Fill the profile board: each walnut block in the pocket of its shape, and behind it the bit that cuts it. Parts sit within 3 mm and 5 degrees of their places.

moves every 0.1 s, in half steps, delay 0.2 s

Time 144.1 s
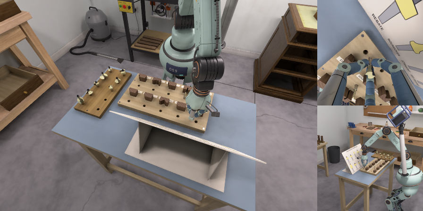C552 R541640344500600500400500496008t500488647i510506647m490506647e532522411

hold
hold
hold
hold
R498504500502500500500
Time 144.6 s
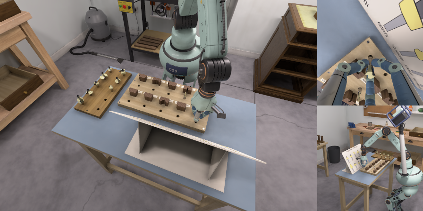C552 R544640343500600500400500496008t500488647i510506647m490506647e533523410

R498508500
R500508498502500498500
R500508500
R500508500
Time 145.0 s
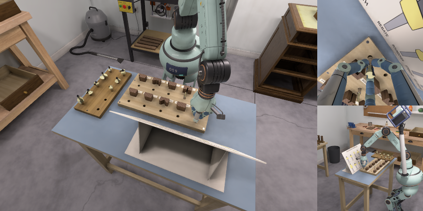C552 R543641343501600501400501496008t500488647i510506647m490506647e533524409

R500510500
R500512500
R500512500
R500510500
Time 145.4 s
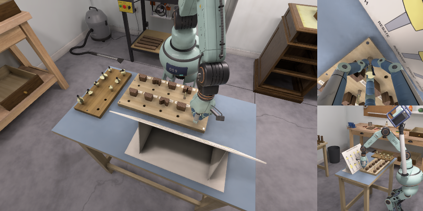C552 R543643343501600501400501496008t500488647i510506647m490506647e533525408

R500510500
R500510500
R500508500
R500506500
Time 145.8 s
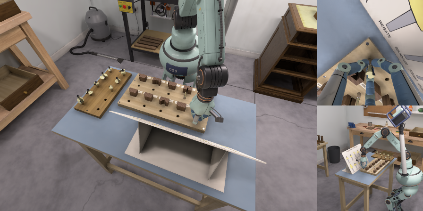C552 R543646343501600501400501496008t500488647i510506647m490506647e533526407

hold
hold
R500500500
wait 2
Rt500504498i495497498m505497498
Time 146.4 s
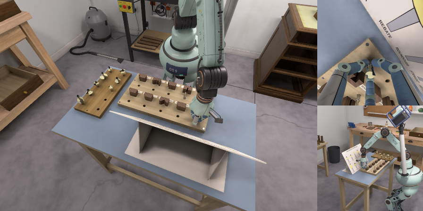C552 R543647343501600501400501496008t500488647i510506647m490506647e533526407

Rt500501500i499500500m501500500
Rt500498500i502501500m498501500
Rt500496500i504502500m496502500
Rt500490499i508505499m492505499
Rm492504499
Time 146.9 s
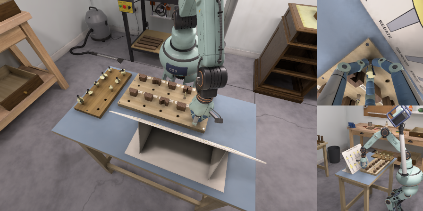C552 R543647343501600501400501496012t500486647i512507647m488507647e533526407

Rt500494500i505503500m495503500
hold
hold
hold
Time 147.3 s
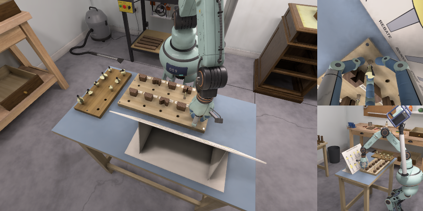C552 R543646343501600501400501496029t500478647i519511647m481511647e533526407

R500494500
R500486500
R500472500
R500460500
R500448500
R498438502t500496500i503502500m497502500
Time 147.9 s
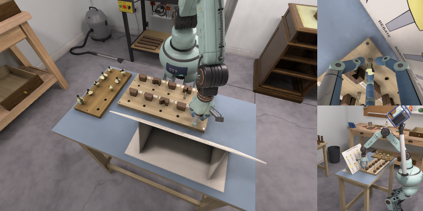C552 R543642343501600501400501496029t500478647i519511647m481511647e533523409

R485438508
R467442515500502502500t500497500
R445452525i502501500
R425466534
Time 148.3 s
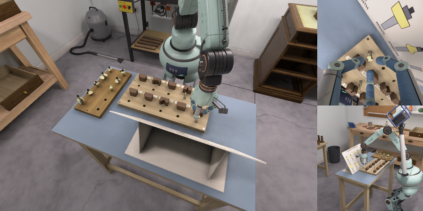C552 R541629344501600501400501496034t500474647i521513647m479513647e531518417

R406484541502502500500
R391500549
R384508554500502500500
R381510555
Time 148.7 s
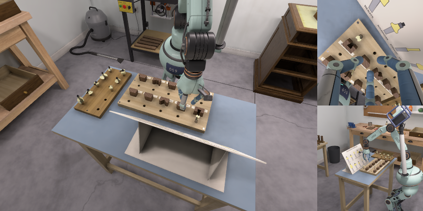C552 R523623352501600501400501498036t500474647i523513647m478513647e525513425

R381512555502502502500
R381516555502502502500
R384518554
R382518553500502502500
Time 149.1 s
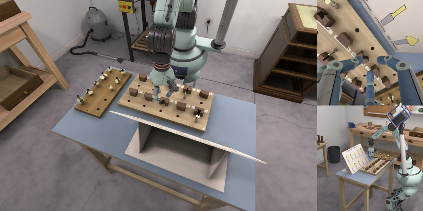C552 R498626363501600501400501499036t500474647i523513647m478513647e518511430

R384518554
R384520554502502502500
R384520554502502502500
R382518553500502502500
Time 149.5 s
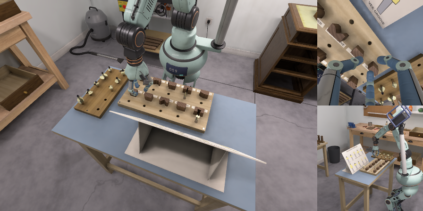C552 R472630374501600500400501500036t500474647i523513647m478513647e508513430

R384518552500502502500
R382518552
R384516552502502502500
R388514551
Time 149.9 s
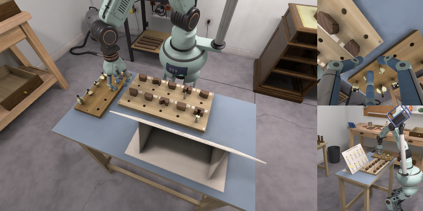C552 R446634386501600500400501502036t500474647i523513647m478513647e496518430

R401514545500502502500
R421512538500502502500
R443508525
R463504516
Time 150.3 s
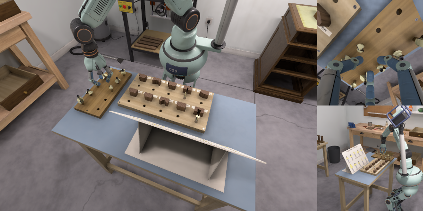C552 R424637396501600500400501503036t500474647i523513647m478513647e484525432

R483502507
hold
hold
hold
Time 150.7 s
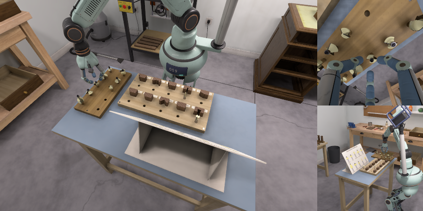C552 R417637399501600500400501503036t500474647i523513647m478513647e481527432

R500508500
R500516500
R500524500
R500528500
